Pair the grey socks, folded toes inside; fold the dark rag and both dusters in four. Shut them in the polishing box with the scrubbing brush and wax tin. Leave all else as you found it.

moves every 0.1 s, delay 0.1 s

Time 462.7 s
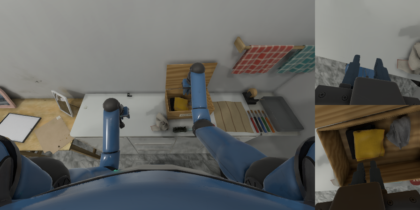C558 R552669380493599508600506504014e556632299 L450680338504598521599493511032e448650251 E500558

R498499496500501499500 L522508499497514504500
R499499495500501499500 L521509500497514504500
R499499495500501499500 L520509500497513504500
R498499495 L521510499497513504500
R498499494500501499500 L522511498497514502500
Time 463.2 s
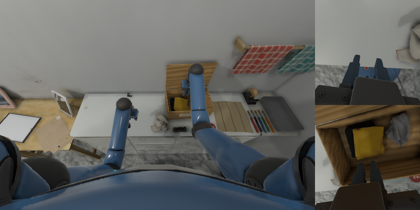C558 R551668377495600508600504503014e555634297 L462685338501599514599501486032e450650254 E500558

R498499494 L523512498497514500500
R497499494500501499500 L523513499496514499500
R497499494500501499500 L523514499496514499500
R497499494500501499500 L523516498496514499500
R498499494500501499500 L522517498496514499500
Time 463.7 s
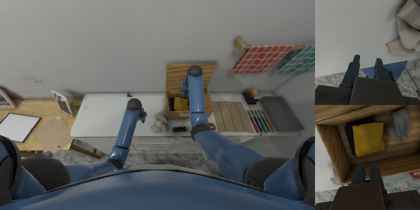C558 R550668374497600508600503501014e554635294 L475693338503600507591500460032e452650257 E500558

R498499494500502499500 L521517498496514499500
R498500494 L521517498497514499500
R498500494500501500500 L521518498497514499500
R498499494500501500500 L519519498496513499500
R498499495500501499500 L515515499497510500500
